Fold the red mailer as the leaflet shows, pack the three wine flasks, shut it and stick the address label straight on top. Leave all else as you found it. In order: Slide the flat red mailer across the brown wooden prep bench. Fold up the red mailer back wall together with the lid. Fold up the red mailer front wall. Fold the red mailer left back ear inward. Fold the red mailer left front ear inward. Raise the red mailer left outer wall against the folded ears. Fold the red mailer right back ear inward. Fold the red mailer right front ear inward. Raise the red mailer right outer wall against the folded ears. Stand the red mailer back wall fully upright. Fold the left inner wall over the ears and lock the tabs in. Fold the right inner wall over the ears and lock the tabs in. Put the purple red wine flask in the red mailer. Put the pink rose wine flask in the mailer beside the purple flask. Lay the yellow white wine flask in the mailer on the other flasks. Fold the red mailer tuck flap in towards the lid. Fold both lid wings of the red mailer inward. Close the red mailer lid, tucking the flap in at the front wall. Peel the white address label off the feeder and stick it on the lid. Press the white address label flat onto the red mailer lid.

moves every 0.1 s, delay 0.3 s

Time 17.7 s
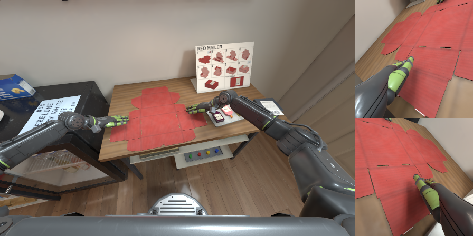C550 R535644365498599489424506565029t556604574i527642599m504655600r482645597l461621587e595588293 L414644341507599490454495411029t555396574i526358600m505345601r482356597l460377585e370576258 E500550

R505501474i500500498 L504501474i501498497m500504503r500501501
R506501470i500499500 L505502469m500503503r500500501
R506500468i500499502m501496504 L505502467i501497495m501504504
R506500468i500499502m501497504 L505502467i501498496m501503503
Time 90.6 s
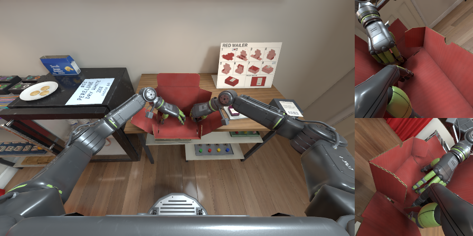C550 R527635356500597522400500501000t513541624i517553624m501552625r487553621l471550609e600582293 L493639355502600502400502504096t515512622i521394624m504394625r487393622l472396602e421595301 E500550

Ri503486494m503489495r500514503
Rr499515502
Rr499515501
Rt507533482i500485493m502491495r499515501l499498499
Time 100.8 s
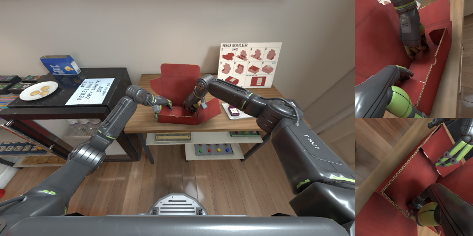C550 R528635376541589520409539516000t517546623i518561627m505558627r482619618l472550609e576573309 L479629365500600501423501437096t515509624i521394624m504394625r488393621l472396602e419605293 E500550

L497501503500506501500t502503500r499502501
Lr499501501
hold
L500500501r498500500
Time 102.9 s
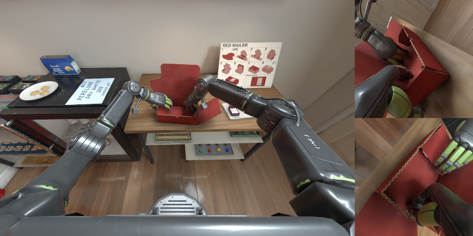C550 R528635376541589520409539516000t517546623i518561627m505558627r482619618l472550609e577573309 L476633380504590544400500510072t515488624i521404625m504398625r488393622l473415609e420600297 E500550

L500503502507500500500t500498500l500504500
L500502502506500500500t500498500l500505500
L499502501505499499500t500502500i500503501m500501500l500500501
L499503500503499498500t500496499i500507501m500503500r500501500l500484498
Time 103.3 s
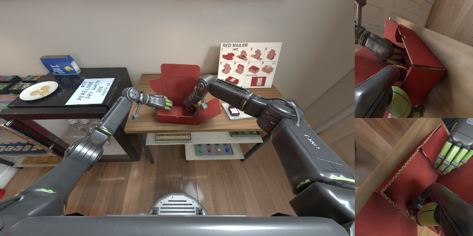C550 R528635376541589520409539516000t517546623i518561627m505558627r482619618l472550609e577573309 L476634381506583556401500510068t515485624i521404625m504398625r488393622l473421609e418604293 E500550

L498504500500500497500i500507501
L498503501500500496500
L498502501500500496500t500497500i500505500m500502500l500498500
L498501500499500496500t500497500i500506500m500502500l500501501
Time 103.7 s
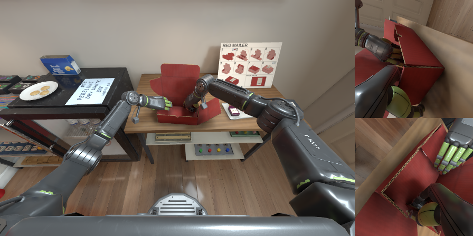C550 R528635376541589520409539516000t517546623i518561627m505558627r482619618l472550609e577573309 L475635381508580560401503510063t515482624i521407625m504400625r488394622l473410608e417606291 E500550

L498501500499500495500t500497500m500502500
L498501501500500495500t500496500i500506500m500503500l500502501
L497500501500500496500t500495499i499507500m500503500l500502501
Lt500494499i499508500m500504500r500501500l500502501
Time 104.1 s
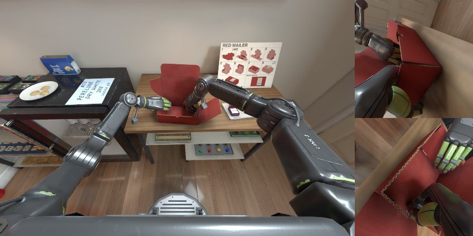C550 R528635376541589520409538516000t517546623i518561627m505558627r482619618l472550609e577573309 L475636381514580559401510510057t516478623i521410625m504402625r488394622l473408608e417607290 E500550

L497500500t500494499i499508500m500503500l500502500
Lt500494499i500509500m500504500l500503500
L498500500t500494499i500509500m500504500r500501500l500502500
L498500500t500493499i500509500m500504500l499501499
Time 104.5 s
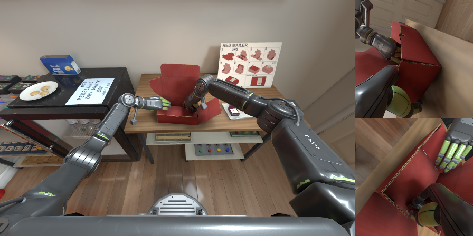C550 R528635376541589520409538516000t517546623i518561627m505558627r482619618l472550609e576573309 L474636381517579559401514510046t516472623i521414625m504407625r488395622l473412609e417608289 E500550

L497500500t501493498i500509499m500504500r500501500l499500499
L498499500t501493498i500510499m500505500r500501500l499500498
L498499501t501493499i500511499m500504500r500502500l499499498
L497499501t500494499i500512499m500504500l499500498
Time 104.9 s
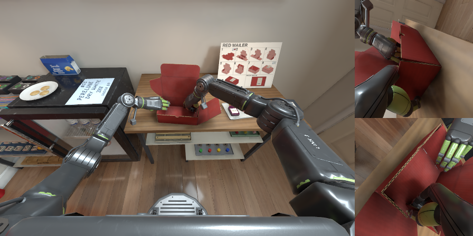C550 R527635376541589520409538516000t517546623i518561627m505558627r482619618l472550609e576573309 L473636381517579559401514510032t516463621i521419625m504412625r488397622l473419611e416608289 E500550

L496498500t500494498i499513498m500504499r500502500l500501499
L496498500t500493497i499514498m500505499r500502500l500503500
L497497500t500492498i499516498r500502500
L497496500t501492497m500503500r500502500l500502500
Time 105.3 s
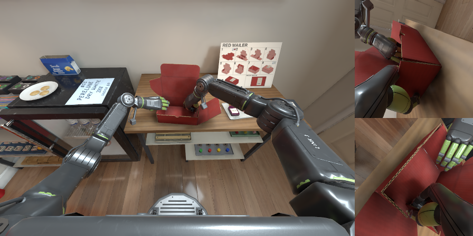C550 R527635376541589520409538516000t517546623i518561627m505558627r482619618l472550609e576573309 L473636381517579559401514510024t517458620i521420626m504417625r488398622l472419609e416608289 E500550

Lt501491496i499518497r500503500
L498496501t501490496i499519497m500503500l500501500
L498495501t501489495i499520496r500503500l500501500
Lt501488494m500504499r500503500
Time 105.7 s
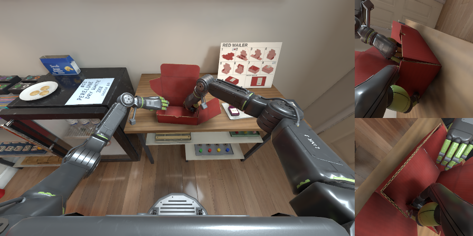C550 R527635376541589520409538516000t517546623i518561627m505558627r482619618l472550609e576573309 L473635381517579559401514510021t517456620i521420626m504420624r488401622l473422609e416608289 E500550

L499496500t501486494i499521496r500503500l500501500
Lt501485493r500504500
Lt502484492i500522495m500504499r500504500l500501500
Lt502483491i500521495m500504500r500504500l500502500
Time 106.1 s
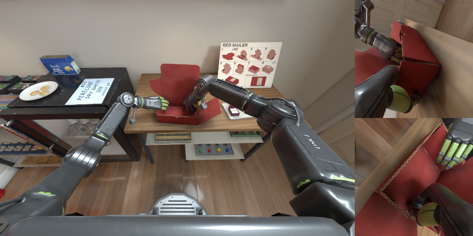C550 R527635376541589520409538516000t517546623i518561627m505558627r482619619l472549609e576573309 L473635381517579559401513510019t517456620i521421626m504421624r488405622l472423609e416608289 E500550

Lt502482491i499521495m500504500r500504500
L500496500t502481490i499521495m500504500r500504500
Lt502479489i499521495m500504499r500505500l500501500
Lt502478488i499521494m500505499r500505500l500502500
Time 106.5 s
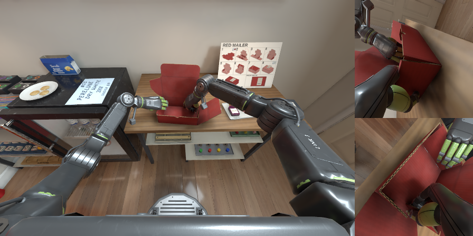C550 R528635376541589520409538516000t517546623i518561627m505558627r482619619l472549609e577573309 L473635381517579559401513510015t517455620i522425625m504424624r488410622l472424609e416607289 E500550

L500496500t502477487i499521494r500505500l500502500
L499495500t502476486i499521494m500504499r500505499l500502500
L498495500t502475485i499521494m500504499r500505499l500502500
L498494499t502474485m500505499r500506499l500503500
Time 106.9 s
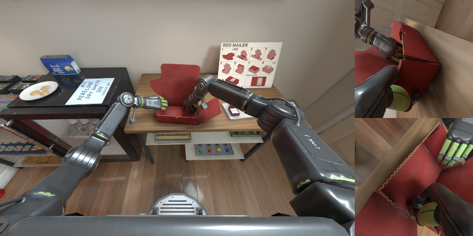C550 R528635376541589520409538516000t517546623i518561627m505558627r482619619l472549609e577573309 L473635381516579559401513509010t517453620i521429625m504427624r488416622l472426609e416607289 E500550

Lt502473483i499520493r500505500
Lt502473483i499519494m500504499r500505500l500503500
Lr500505500l500504500
Lr500504500
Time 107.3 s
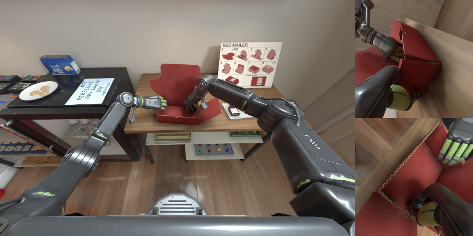C550 R527635376541589520409538516000t517546623i518561627m505558627r482619619l472549609e577573309 L472635381516580558401512509004t518451620i522433625m504430623r488423621l472426609e415607289 E500550

Rr502498501 Lt502473483i498520493m500505499r500504500
Lr500504500
hold
L499496500t501478488i499517495m500503500
L499499500t500482491i499514496m500501500
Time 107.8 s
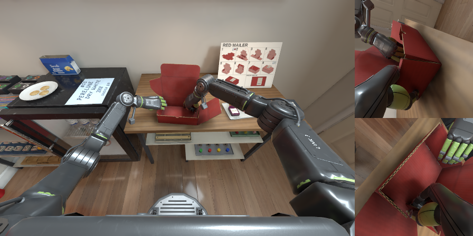C550 R528635376541589520409538516000t517546623i518561627m505558627r482619618l472549609e577573309 L472635381516580558401512510004t518451620i521433625m504430624r488429621l472427609e415607289 E500550

L500502500t499485493i499512497m500501500l501503500
L499505500t499487493i500511497m500499500r500502500
L499507500t499489494i500509497l501502500
R505513497 L499510500t499490495i500509498l500501500
L499513500i499508498m500501500
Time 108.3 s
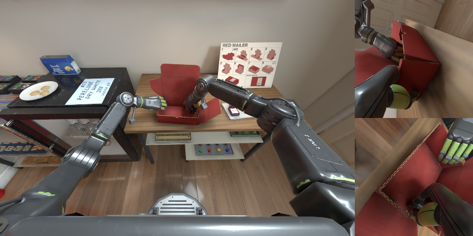C550 R528635376541589520409539516000t517546623i518561627m505558627r482619618l472550609e577573309 L472635381517579559401513510005t517451621i521433625m504430624r488429621l473427609e416607289 E500550

L499515500t499491496
L499518500i499507498
L499520500t501493497i500510498l500501500
L499522500t501493497
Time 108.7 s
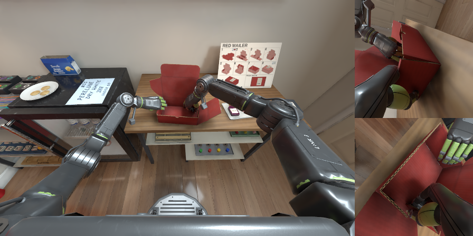C550 R528636377541589520409539516000t517546623i518561627m504558627r481620618l472550609e576573310 L472636382517579559401514509005t516452621i521433625m504429624r488428622l472426610e416608290 E500550

L499523500
Li499509497
L498524500
hold
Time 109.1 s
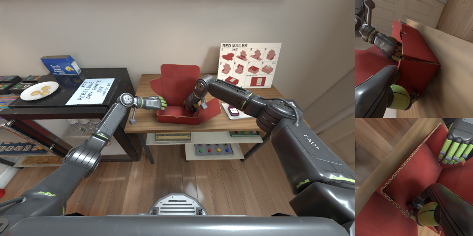C550 R528636377541589520409539516000t517546623i518561627m504558627r481620618l472550609e576573310 L472636382518579558402515509005t516452621i521434626m504430624r488429622l472426610e416608290 E500550

L498524500i500508498m500499500
hold
hold
R505511498t502515493i500495499m500496499r502498501l499500500 L499525501
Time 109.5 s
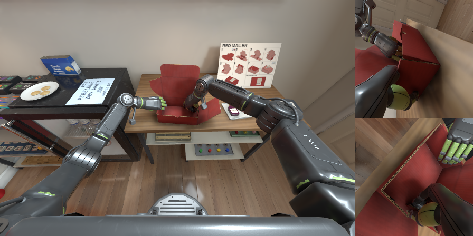C550 R528636377541589520409539516000t517546623i518561627m504558627r481620618l472550609e576574310 L472636382518580558402516509006t515452621i521434625m504429624r488429622l472426610e416608290 E500550

R505510498495502495500t500501500i500499500m500499500r500501500l500501500
R504509499495503495500t500498500i500502500m500502500r500499500l500502500
R504508499496503495500t500497500i500504500m500504500l500504500
R503506500496503496500t500489500i500510499m500510499r503493503l499513500
R503505501t499472499i501517498m501517498r505486506l499524500
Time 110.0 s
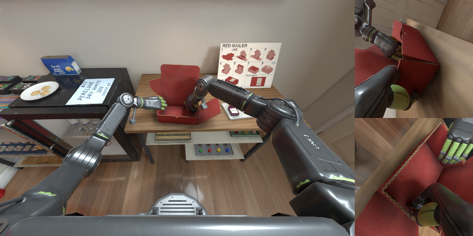C550 R528636377542589519410539517002t516543624i517562627m504559627r480623616l472551609e576573310 L472636382518580558402516509006t515453621i521434625m504429624r488429622l472426610e416608291 E500550

R503504502497503496500t499467500i501522498m500525498r508485507l500530501 L498524500
R503503502498503497500t499476500i501515499m500517499r509483507l501523500
R503501501498500504500i502512500r507479506l502510500
R502498501499497512500t500495500i503510500r506482503l501504499
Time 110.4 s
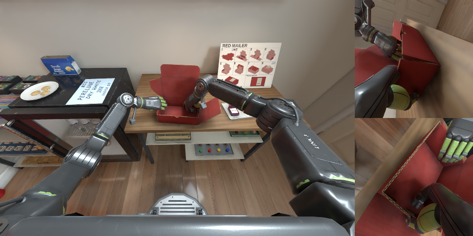C550 R529635376543589516411540520044t515519624i518577625m505578625r482619618l471576610e576573310 L472636382518580558402516509006t515453621i521434625m504429624r488429622l472426610e417608290 E500550

R500494501500496516500t500497500r501497500
R500489501501496516500i502501500r499506499
R501480499501497514500t500501500i500497500r498508499l500501500
R502473497501497512500t500501500
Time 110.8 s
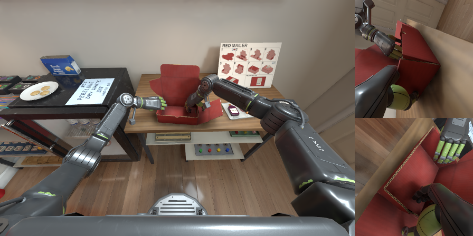C550 R529634375529594517405526517066t515507624i521590625m504586625r490599623l472588609e581575307 L472636382518580558402516509006t515453621i521434625m504429624r488429622l472426610e416608290 E500550

R505470495501497510500
R511470494500498509500i500499500e522492490
R524469493499498509500e527491486
R537468492499498510500e531491482
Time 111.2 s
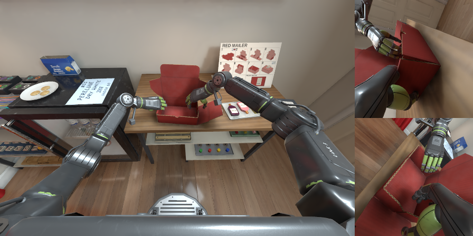C550 R529623374510597521401507513065t515507624i521587625m504586625r488606622l472589609e590575303 L472636382518580558402516509006t515453621i521434625m504429624r488429622l472426610e416608290 E500550

R544471491498498510500e531495477
R547476491498498511500e527498478
R550488491498498511500e524502477
R553499493498498511500r500499500e520504478
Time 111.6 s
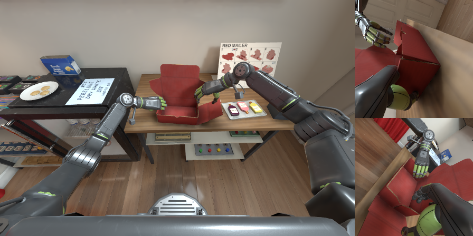C550 R543608369494598520401492510064t515507624i521587625m504586625r488606622l472589609e603572295 L472636382518580558402516509006t515453621i521434625m504429624r488429622l472426610e416608290 E500550

R553509494498498512500r500496500
R549514495498498511500r500493500
R529510498499499506500r500492499
R508504501r500492500
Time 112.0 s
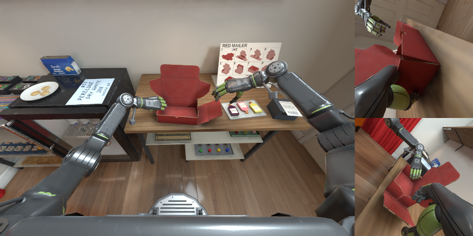C550 R565606364476595518404474507064t515507624i521587625m504586625r488605622l472589609e612573286 L472636382518580558402516509006t515453621i521434625m504429624r488429622l472426610e416608290 E500550

Rr500491500
Rr500491500
R498501503499500500500r500493500
hold
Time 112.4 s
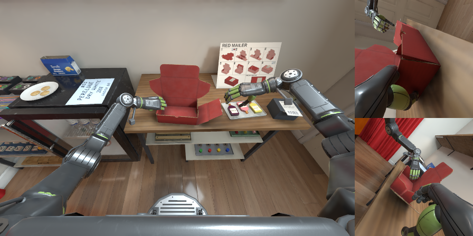C550 R573608363471594518405469507064t515507624i521587625m504586625r488594622l472589609e612575284 L472636382518580558402516509006t515453621i521434625m504429624r488429622l472426610e416608290 E500550

R500510503 L498523500t503483492i500513496m500503499r500504499
R502527503500500501500 L498521500t505471483i499521493m500507498r500506499l501502500
R502539504 L499520500t505471482i499521492m500507498
R502542504499499501500 Lt506471482
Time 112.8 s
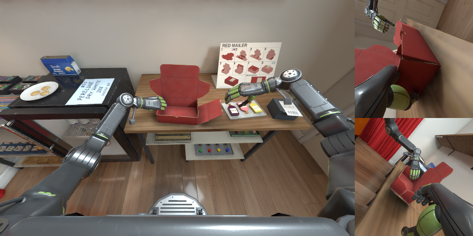C550 R573610363470594517405469507064t515507624i521587625m504586625r488587622l472589609e612576284 L472636382518580558402516509005t515452621i521434625m504429624r488429622l472426610e416608290 E500550

R495531504499499501500
R482512505e494504504
R472496505500500500500e498499503 Li500521492
R467487505e498498504
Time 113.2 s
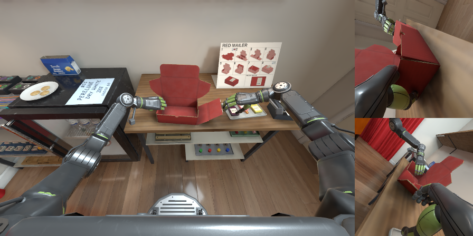C550 R573626363468593516406467506064t515507624i521587625m504586625r488587622l472589609e608582286 L472636382518580558402515509004t514451621i520434625m504431624r488430622l472426610e416608290 E500550

R466484505e496498505
R466483506e495497507
R467484507e493497509
R467487506e492498509
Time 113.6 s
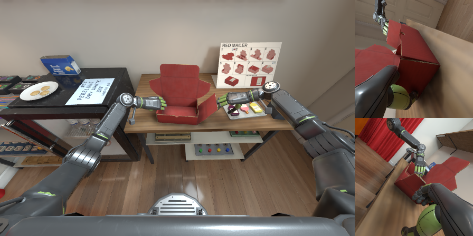C550 R560622365468593516406467506064t515507624i521587625m504586625r488587622l472589609e607582287 L472636382518580558402515509003t515451621i520434625m504431624r488430622l472426610e416607290 E500550

R468488506e491498509
R468491506e489499510
R468495508e487499511
R467501508
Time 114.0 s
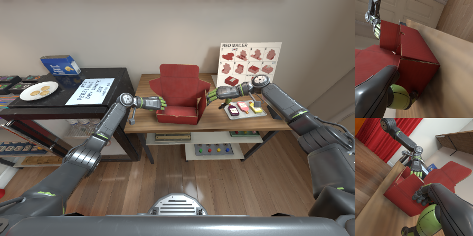C550 R546616368468593516406467506064t515507624i521587625m504586625r488587622l472589609e603580291 L472636382518580558402515509003t515451621i520434625m504431624r488430622l472426610e416607290 E500550

R468508508500500499500
R470513509500501497500
R473519510499501493500i500506500
R478525510499502490500i500506500
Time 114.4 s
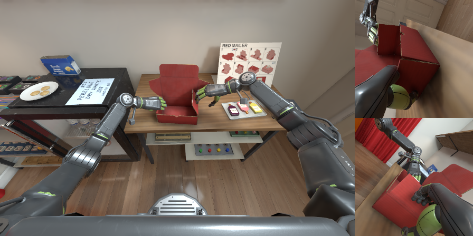C550 R533616371468594516406467506061t515507624i521581625m504586625r488587622l472589609e596581297 L472636382518580558402515509003t515451621i520434625m504431624r488430622l472426610e416608290 E500550

R486522508499502491500
R495512504499501495500i500502500
R499503502500500498500
hold
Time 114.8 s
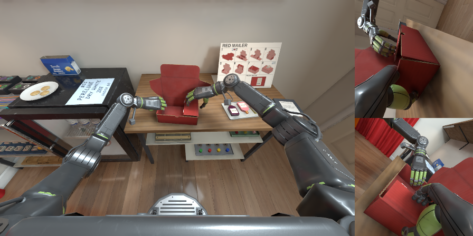C550 R524624374480597515403478508065t515507624i521588625m504586625r488587622l472589609e588581302 L472636382518580558402515509003t514451621i520434625m504431624r488429622l472426610e416608290 E500550

hold
Ri499499500
Ri499499501m499499501
R500502502
R499503502i500498500
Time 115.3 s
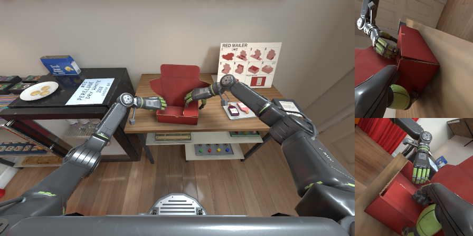C550 R524625374481597515402480508065t515507624i521588625m504587625r488587622l472589609e588581302 L472636382518580558402515509003t514451621i520434625m504431624r488429622l472426610e416607290 E500550

R499502502
hold
Rm501500500
Rt500505500i500495500m501495500r500496500l500496500
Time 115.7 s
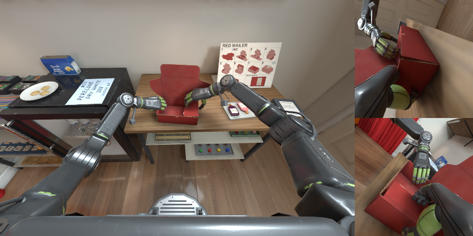C550 R524626375481597515402480508064t515507624i521587625m503586626r488587622l472589609e587581302 L472636382518580558402515509003t514451621i520434625m504431624r488429622l472426610e416607290 E500550

R502502502503501497500l500495500
R505505503507502494500t500505500i500495500m500495499r500495500l500496500
R505510503508502493500t500505500i500495500m500494499r500495500l500496500
R504515502507502492500t500504500m500495500r500495500l500496500e508499495
R504515502507502492500t500504500i500501500m500501500r500495500l500496500e507498497
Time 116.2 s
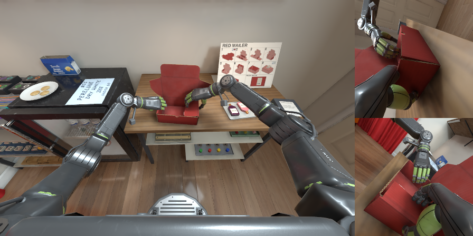C550 R524626375484597519402482508057t515511624i521584625m504582626r488583622l473584609e589581301 L472636382518580558402515509003t514451621i520434625m504431624r488429622l472426610e416607290 E500550

R504513502508502492500t500504500i500502500r500495500l500496500
R503512502508502493500t500504500r500495500l500496500
R503511502508503493500t500504500r500495500l500496500
R504508501509502496500t500504500r500494500l500496500
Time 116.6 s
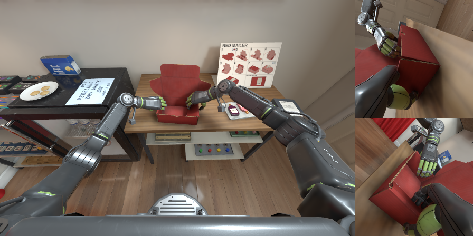C550 R527631376496595530401492510050t515516624i521583625m504580625r488577622l473579609e592581300 L472636382518580558402515509003t514451621i520434625m504431624r488429622l472426610e416607290 E500550

R504506500509501501500r499500500l500496500
R504506499509500503500t500503500l500496500
R504504499509500504500t500503500r500500499l500496500
R504503500508501504500t500503500l500495500
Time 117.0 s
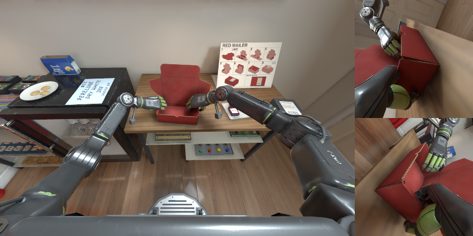C550 R529634376503590543401498512047t515521624i521584625m504582625r488573622l473574609e596582296 L472636382518580558402515509003t514451621i520434625m504431624r488429622l472426610e416607290 E500550

R504502500507501504500t500503500r500499500l500495500
R504501500507501504500t499503500r500499500l500495500
R504501501506501503500t499503500l500500499
R504500501504501502500t500503500l500500499
